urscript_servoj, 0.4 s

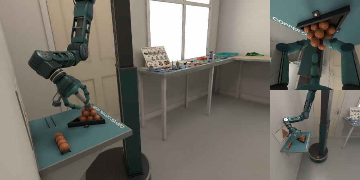R joints -65 21 73 44 -97 141, 130 352 102, -40 -38 -83, 53 -84 12, 44, tips 0 -29 152, 28 16 152, -24 14 152. Torso joints 837. Base. Camera 42 1058 356, -19 -94 -29, -97 22 -6
servoj([-1.1267, 0.3744, 1.2790, 0.7747, -1.6859, 2.4530])
rq_move(180)
set_thumb([0.000, -0.029, 0.152])
set_index([0.028, 0.016, 0.152])
set_middle([-0.024, 0.014, 0.152])
set_torso([0.837])
set_base([0.000, 0.000, 0.0000])

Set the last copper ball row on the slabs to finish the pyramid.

servoj([-1.1623, 0.4051, 1.2736, 0.7124, -1.7198, 1.9687])
set_thumb([0.000, -0.030, 0.152])
set_index([0.026, 0.015, 0.152])
set_middle([-0.026, 0.015, 0.152])
set_base([0.000, 0.000, 0.0002])
